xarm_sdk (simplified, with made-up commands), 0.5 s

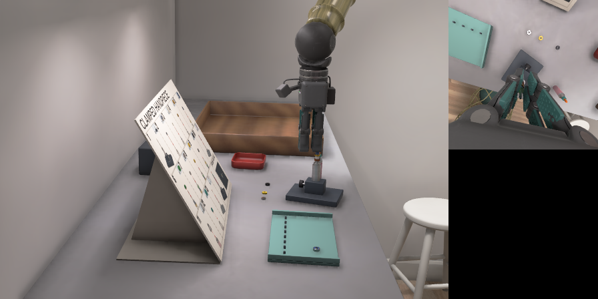R 606 -319 136, -1 0 -100, -24 -97 0, 12. Camera 1080 919 497, -21 -94 -28, -98 21 2
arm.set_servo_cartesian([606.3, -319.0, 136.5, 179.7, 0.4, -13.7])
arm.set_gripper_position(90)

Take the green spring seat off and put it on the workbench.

arm.set_servo_cartesian([608.9, -317.5, 169.5, 179.7, 0.2, -13.8])
arm.set_gripper_position(65)
